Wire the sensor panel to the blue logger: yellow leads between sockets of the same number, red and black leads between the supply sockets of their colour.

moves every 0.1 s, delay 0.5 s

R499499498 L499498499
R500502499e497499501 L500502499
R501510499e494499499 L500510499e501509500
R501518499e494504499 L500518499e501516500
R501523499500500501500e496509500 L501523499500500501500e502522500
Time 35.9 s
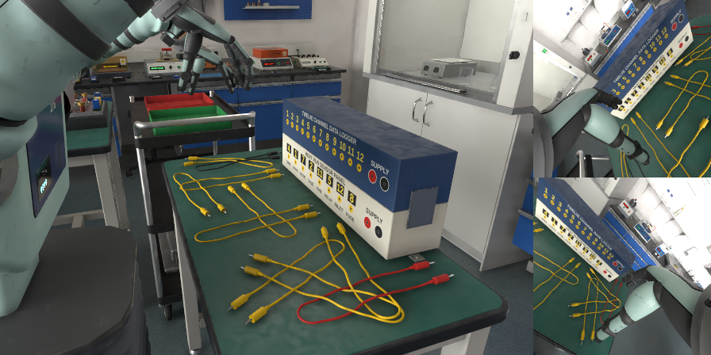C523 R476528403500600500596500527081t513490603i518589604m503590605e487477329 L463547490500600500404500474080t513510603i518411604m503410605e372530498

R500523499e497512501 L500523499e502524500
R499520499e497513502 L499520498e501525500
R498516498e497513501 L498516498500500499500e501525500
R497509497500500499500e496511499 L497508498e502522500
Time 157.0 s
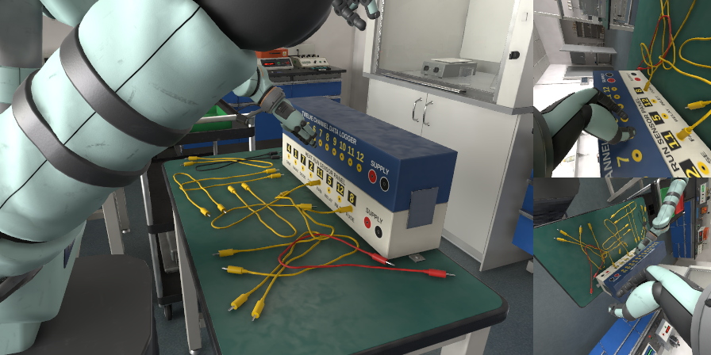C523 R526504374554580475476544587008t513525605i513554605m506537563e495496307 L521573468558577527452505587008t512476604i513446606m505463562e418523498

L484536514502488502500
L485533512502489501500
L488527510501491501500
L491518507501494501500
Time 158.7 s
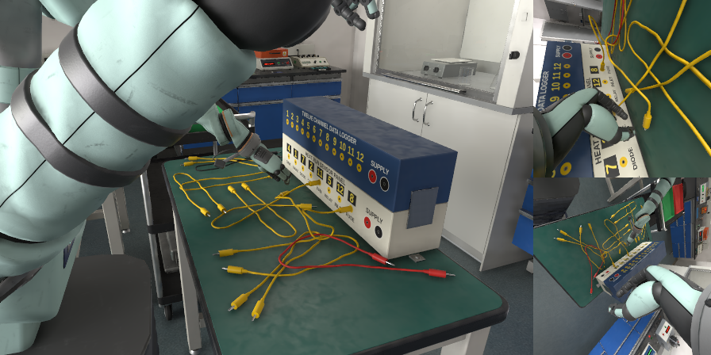C523 R526504374554580475476544587008t513525605i513554605m506537563e495496307 L506604481541577549425498566008t512476604i513446606m505463562e413532502

hold
hold
hold
Lt500495500i500506500
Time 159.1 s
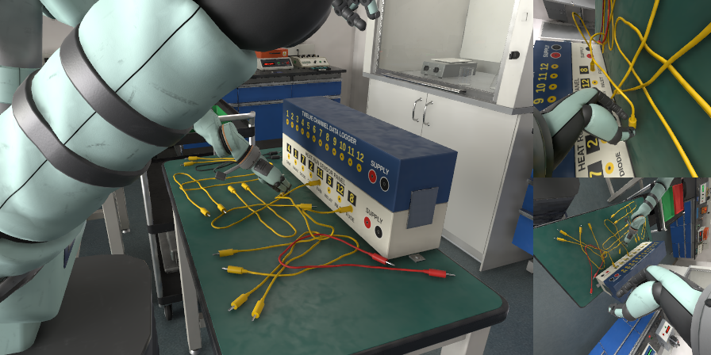C523 R526504374554580475476544587008t513525605i513554605m506537563e495496307 L506612481541577549425498566008t512476604i513446606m505463562e415537502

hold
Li501506500
Lt500499500i500503499
Lt501493498i502508497m500500499
Lt501487496i502514495m500500497
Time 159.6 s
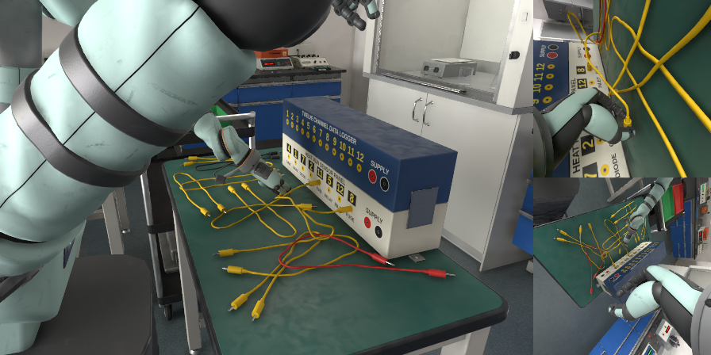C523 R526504374554580475476544587008t513525605i513554605m506537563e495496307 L506613481541577549425498566008t513475604i513446606m505463562e416538502

Lt502483494i503516494
Lm500500497
Lt502483494i503516494m500500497
Li502516493
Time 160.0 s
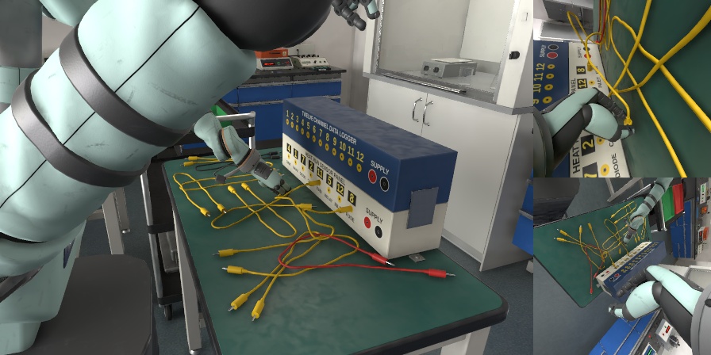C523 R526504374554580475476544587008t513524605i513554605m506537563e495496307 L506613481541577549425498566003t512473605i513450606m505463562e416538502

Lm500500497
hold
hold
L499496499t505484494m500500498
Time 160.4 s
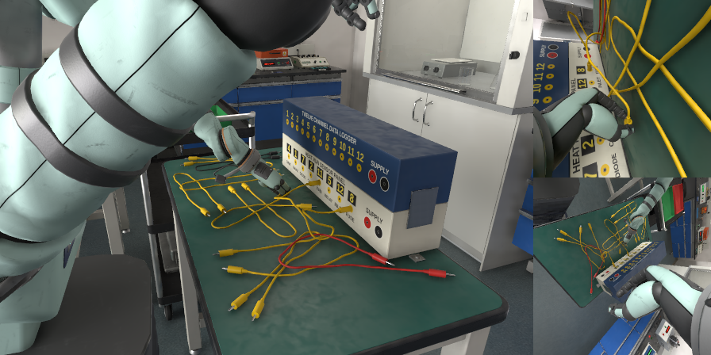C523 R526504374554580475476544587008t513525605i513554605m506537563e495496307 L506613481541577549425498566001t513471604i515452606m505463559e416538502

L499491499
L499483499
L500476498t505484494m500499498
L501470495500503499500
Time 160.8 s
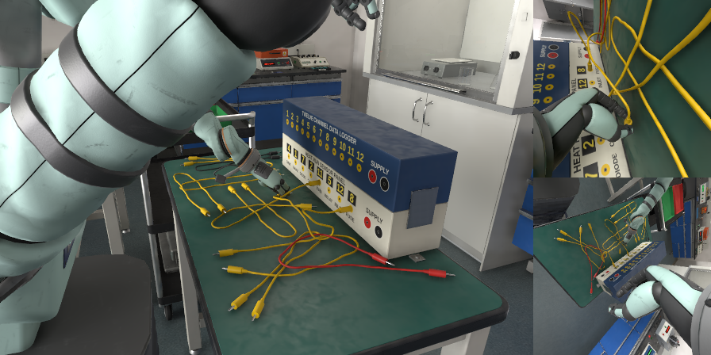C523 R526504374554580475476544587008t513525605i513554605m506537563e495496307 L506613481541576549425498566001t511471604i516452606m505463556e416538502

L502467492500507499500
L503464487499512499500
L504462484498515499500e496480495
L506460482498516499500t506484494i500517493
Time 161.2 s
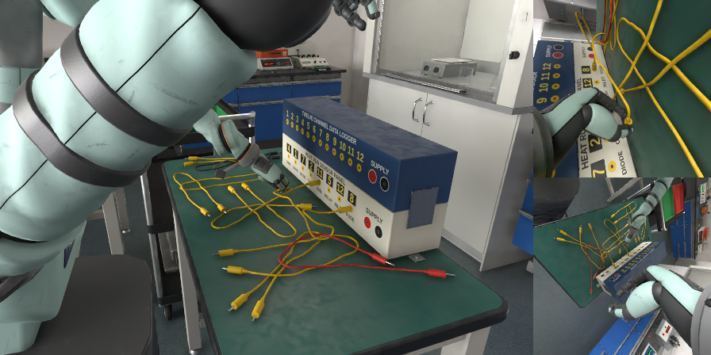C523 R526504374554580475476544587008t513525605i513554605m506537563e495496307 L506608481541577549425498566001t512471604i517452606m505463554e414536502

L507460481499517498500
L507462481499517498500
L508466484498516499500i495518491
L509477488498513499500
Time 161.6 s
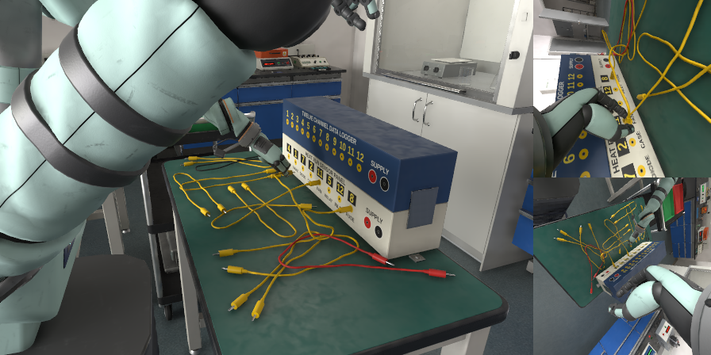C523 R526504374554580475476544587008t513524605i513554605m506537563e495496307 L507594477548577542435500576001t513471604i517452606m505462552e410529501

L511489492498509499500t506487496i494516493
L513499497499505500500t506488496i497514494
L512506501500502500500t502493498i500507497
L509507502t497492498
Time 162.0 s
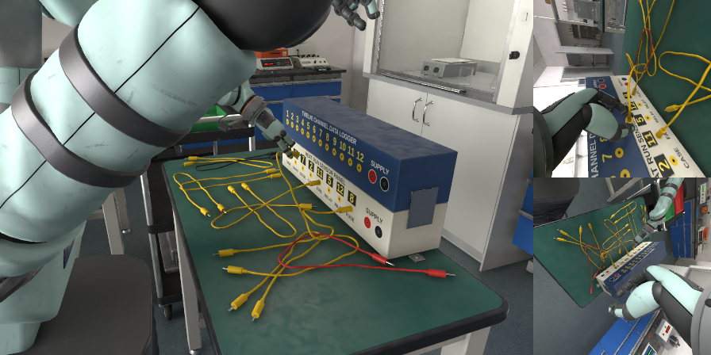C523 R526504374554580475476544587008t513525605i513554605m506537563e495496307 L511577469559576527455503589000t514470604i523453606m505462552e409523499

L505504501
L502501500t497491497i501508497
Li501509497
hold
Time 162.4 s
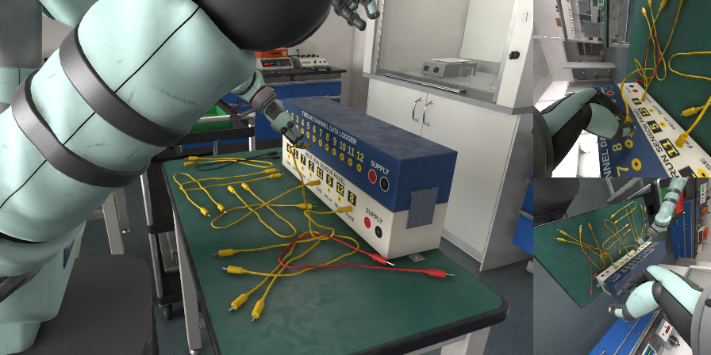C523 R526504374554580475476544587008t513524605i513554605m506537563e495496307 L516574467562576518466505594002t518472604i513452605m505462552e414523499

Lt500491497i501510497
L499498498500500499500t501490497i502511497
L501498499501502497500
L504499501502503495500
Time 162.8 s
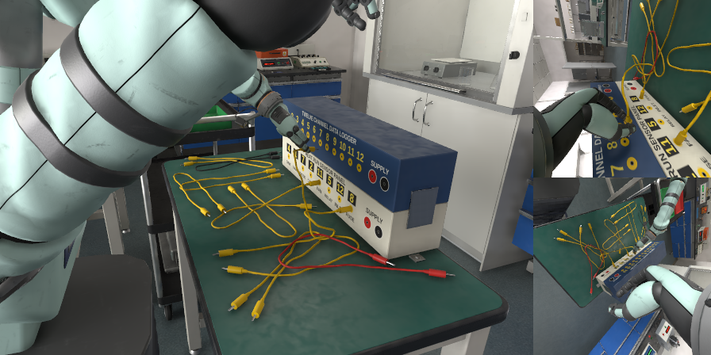C523 R526504374554580475476544587008t513524605i513554605m506537563e495496307 L519577468562576518466505594002t515472604i513451605m505462552e417524499

L506500502503504493500t500489497
L507499501503504492500i501512496
L507498501502503495500t500489496
L506498501501501498500i502513495
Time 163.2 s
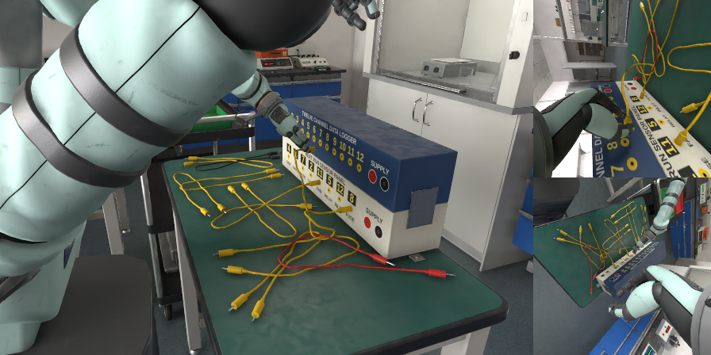C523 R526504374554580475476544587008t513525605i513554605m506537563e495496307 L519577467563575518466505594002t514471604i513451606m505462552e417524499

L505498501t500488496
L503499500
Li502513495
L501498499t501486495i503515494
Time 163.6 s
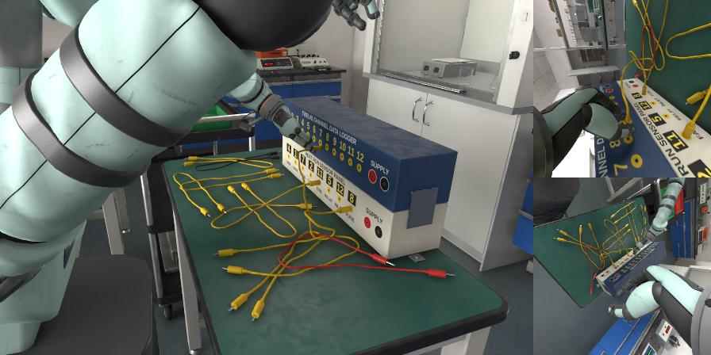C523 R526504374554580475476544587008t513525605i513554605m506537563e495496307 L522577468571568517472505596002t514471604i513451606m505462552e418527500

Lt501484494i503516493
hold
Lt500484494
L501498500
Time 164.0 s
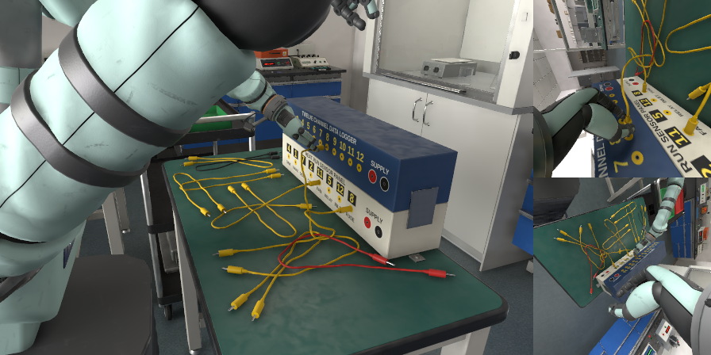C523 R526504374554580475476544587008t513524605i513554605m506537563e495496307 L524577469572568517473504596002t514471604i513451606m505462552e419528500

L503498501
L505499501
L506499502
L506499503
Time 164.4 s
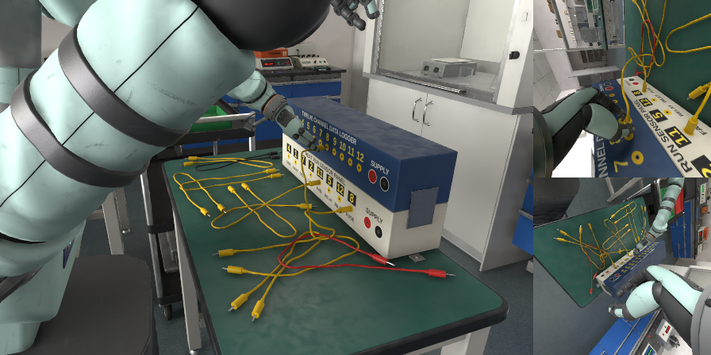C523 R526504374554580475476544587008t513525605i513554605m506537563e495496307 L524577469572568517473504596002t515471604i514452605m505462552e420528500

L505499502
hold
Lt498485495
hold
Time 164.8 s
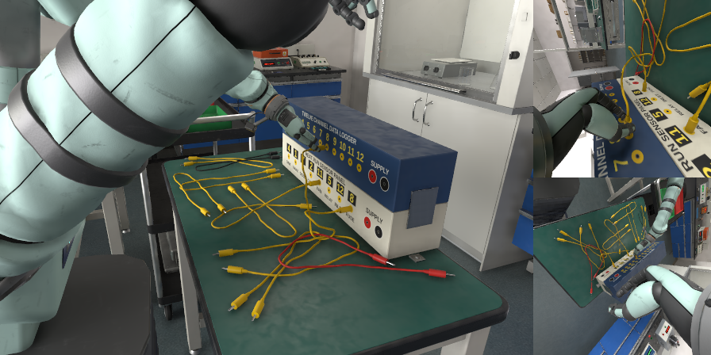C523 R526504374554580475476544587008t513525605i513554605m506537563e495496307 L525577470572568517473504596001t515471604i513451605m505462552e420529500

hold
L501499500t498489496i502513495
L499498498t499496499i500504499
Lt500501500i500499500
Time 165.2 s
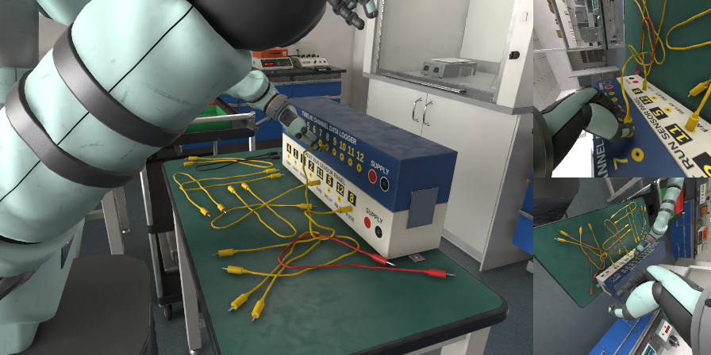C523 R526503374554580475476544587008t513525605i513554605m506537563e495496307 L526577470572568517473504596001t516471604i514451605m505462552e421529500

hold
Lt500502500i500498500
Lt500502500i500498500
L497498498499497501500t500505500i500495500m500500501
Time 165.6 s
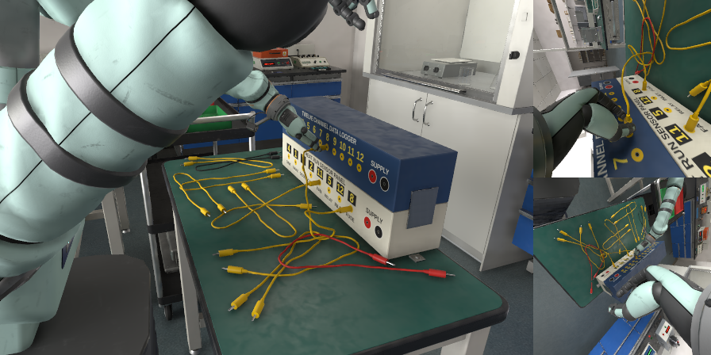C523 R526504374554580475476544587008t513525605i513554605m506537563e495496307 L526577470572568517473504596002t515471604i514451605m505462552e421529500

L495499497499494503500t499504500m500502503
L494498496498492504500t498503500i499497500m500500505
L494499495498491504500t498501500m500500505
L495499496498491504500m500500504
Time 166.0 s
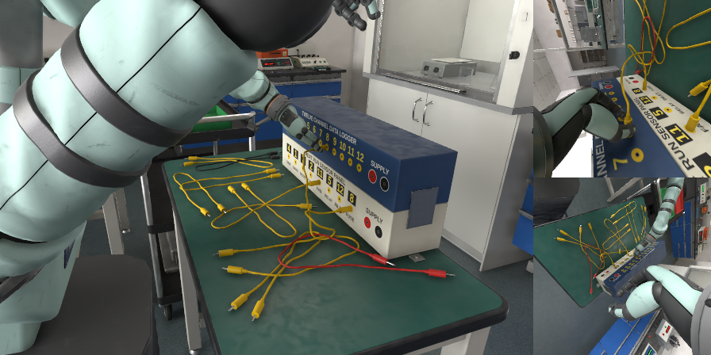C523 R526504374554580475476544587008t513524605i513554605m506537563e495496307 L526577470572568517473505596005t515473604i513449606m505462552e421529500

L495498497499493504500
L496498497499496502500t499500500m500500502
Lm500500502
L499499499
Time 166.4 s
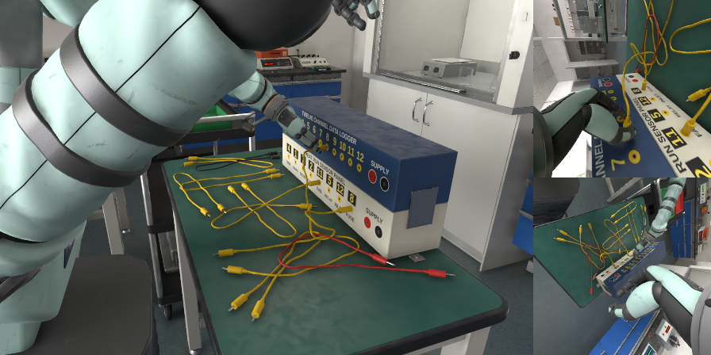C523 R526504374554580475476544587008t513525605i513554605m506537563e495496307 L524577469567571522463506593011t514477604i513444606m505463556e420526499

Lm500500502
Lt500497500i500504500m500500502
Lt500495500i501506500
Li501507500
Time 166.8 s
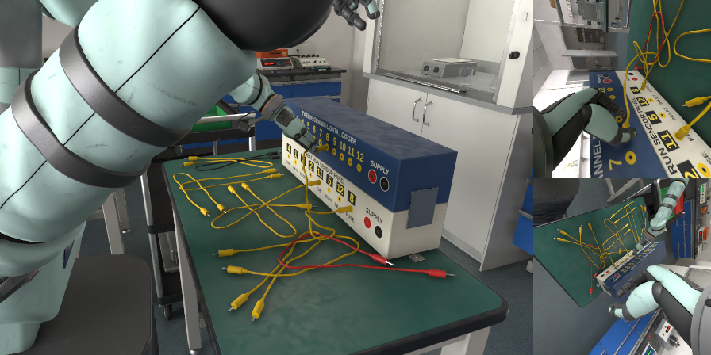C523 R526504374554580475476544587008t513524605i513554605m506537563e495496307 L523577468562574526455506589011t513478604i513444606m505463559e420521497

Lt500496500i501507500
Lt500496500i501506500
Lt500496500i501507499
Lt500496500
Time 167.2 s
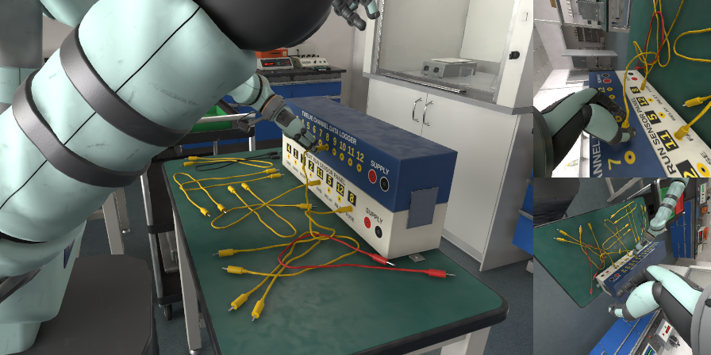C523 R526504374554580475476544587008t513525605i513554605m506537563e495496307 L523578469562574526455506589009t513476604i513446606m506464562e420521497

Lt500499500i500503499
Lt500495498i501507498
Lt501490497i502511496m500500498
Lt501488496i502513495m500500497
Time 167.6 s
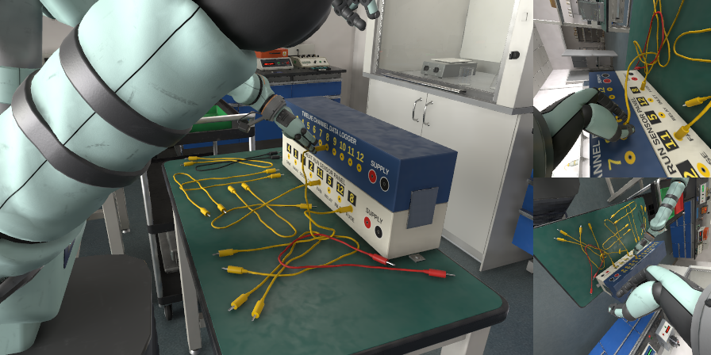C523 R526504374554580475476544587008t513525605i513554605m506537563e495496307 L523578469562574526455506589000t513471604i514453606m506463562e420521497

hold
Lm500500497
Lt501491497i502510496
Lt501494499i501507498m500500497
Lt501496499i501505498
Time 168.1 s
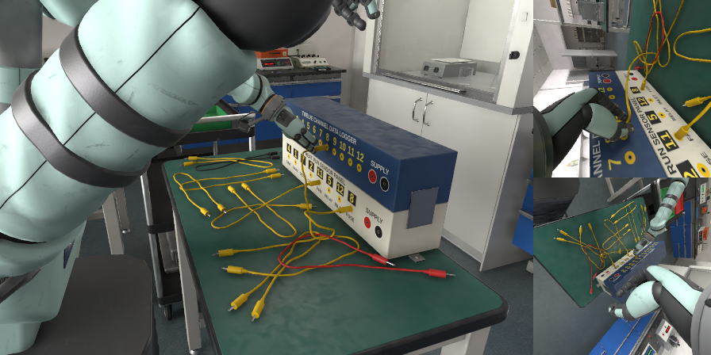C523 R526504374554580475476544587008t513525605i513554605m506537563e495496307 L523578469562574526455506589000t513470604i514456606m506463562e420521497

Lt501495499i501506498
Lt501493498i501507498
L500498499
L500497500500501503500
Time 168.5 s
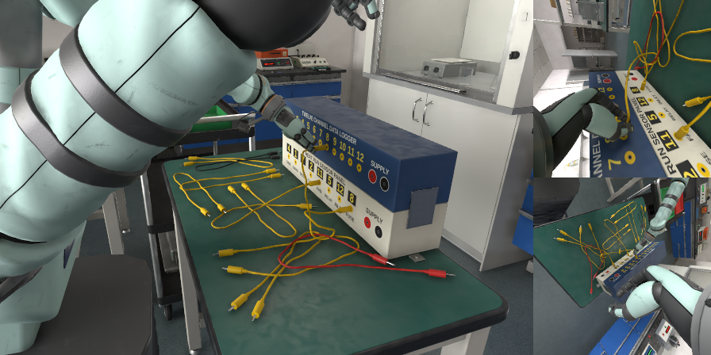C523 R526504374554580475476544587008t513525605i513554605m506537563e495496307 L523578469562574526455506589000t512470604i514456605m506463558e420521497

L501496500499501505500
L503497500498501503500t501491497i501508497
L505498501499501501500t501490497i502509497m500499499
L507498502t501489497i502510496m500499498
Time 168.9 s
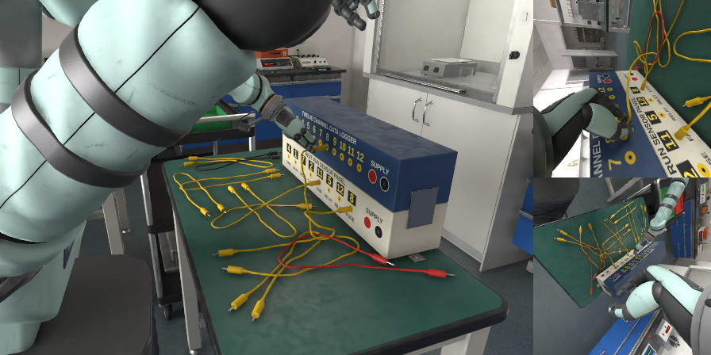C523 R526504374554580475476544587008t513524605i513554605m506537563e495496307 L523578469562574526455506589000t512471605i514457605m506463556e420521497

L508498502t500488497i501510496
L508498502t500487496i501510496m500500498
L508498503i501510496
L508498504t499485495
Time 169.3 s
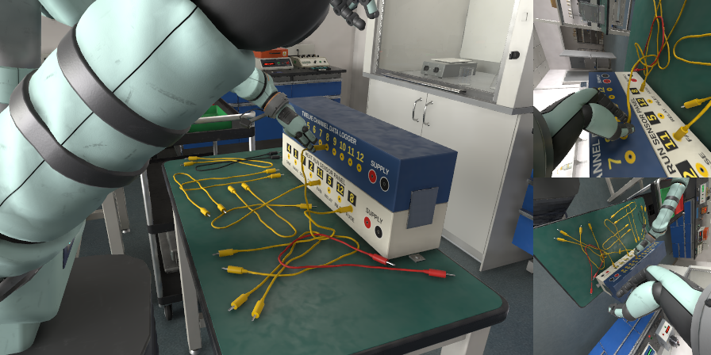C523 R526504374554580475476544587008t513524605i513554605m506537563e495496307 L523577469558578524457505590000t513471605i514458605m506463556e421522497

Li499510495
L507498503
hold
hold
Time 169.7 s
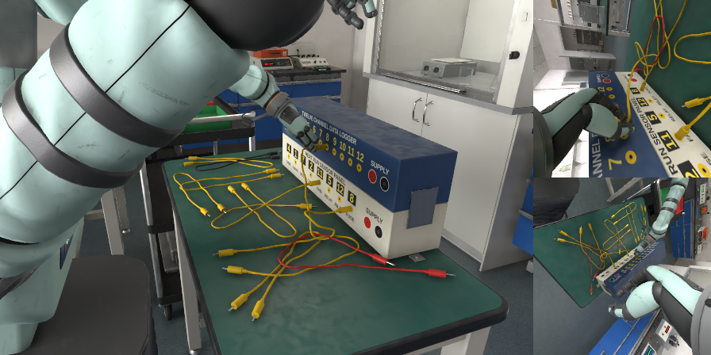C523 R525503374555580475476544587008t513525605i513554605m506537563e495496307 L524577469558578524457505590000t515471605i517460605m506462554e423522497

hold
L502498499i495508496
L500498499500500500500t494492497i494504498m500500502
L500498499t494501499i493495500m500500505
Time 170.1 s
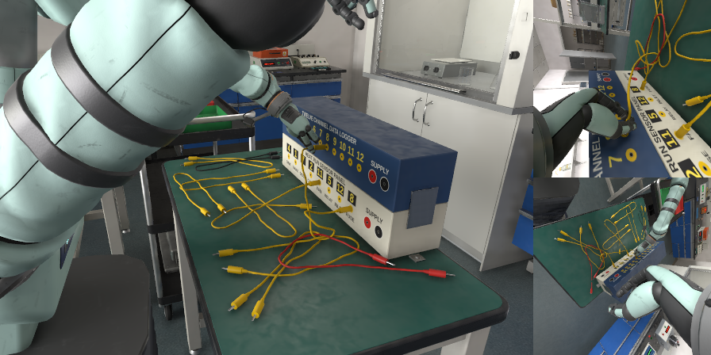C523 R526504374554580475476544587008t513525605i513554605m506537563e495496307 L525577470558578524457505590000t519469605i521461604m506463553e424523497

Lt495507500i495488501m500499506
Lt496508501i497486501m500500505
Lt497508500i498487500m500500504e502498499
L497498497501500498500t498504500i497493499m500501503
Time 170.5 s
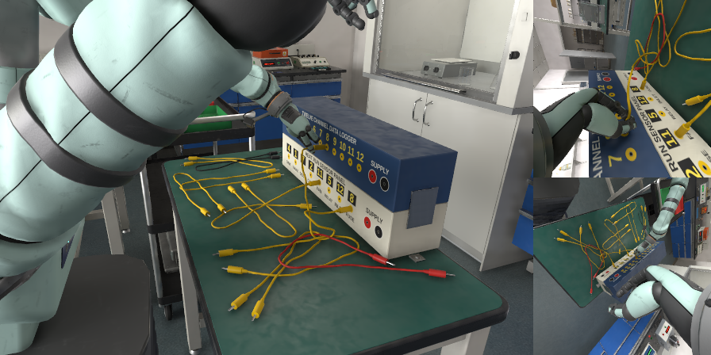C523 R526504374554580475476544587008t513525605i513554605m506537563e495496307 L525577470558578524457505590000t518468604i520461604m506463553e423522497

L494497496502499497500t500501500i499499500
L492497495501499497500t500499500i499502500
L493497495501499497500
L496497496501499498500i500502500
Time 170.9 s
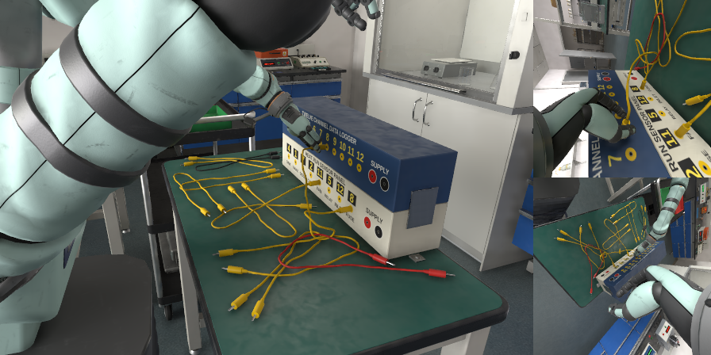C523 R527504374554580475476544587008t513524605i513554605m506537563e495496307 L525577470558578524457505590006t513474605i514448606m506463559e423522497

L497495497
L497492497
L496490497
L496491497
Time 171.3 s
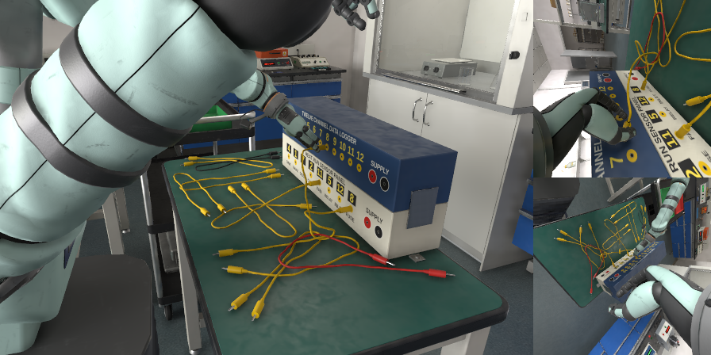C523 R526504374554580475476544587008t513525605i513554605m506537563e495496307 L523577469561575526456505590009t512476604i512445605m506463562e421521497

L497493497
L498495498
hold
hold
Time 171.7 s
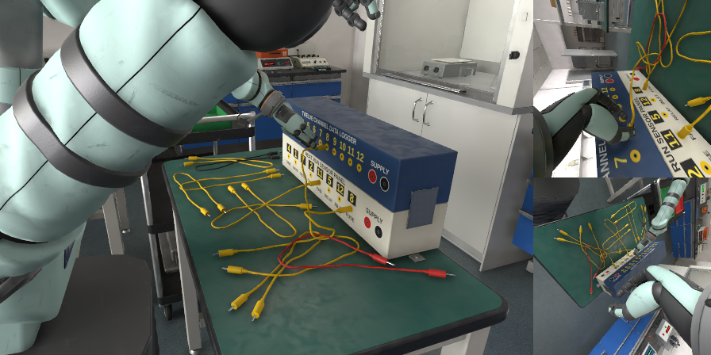C523 R526504374554580475476544587008t513524605i513554605m506537563e495496307 L522575468561574526455505589008t512476604i513446605m506463562e419520497

hold
L501500501500501501500
L502502502499502502500
L502505501499502502500
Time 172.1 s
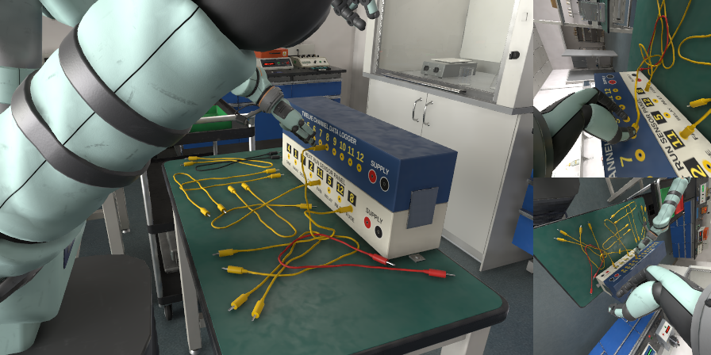C523 R526504374554580475476544587008t513524605i513554605m506537563e495496307 L521573468562574526455505589008t512476604i513446605m506463562e418519497

L502506500500501502500
L501505499
L499503499500500500500
L498501499
hold
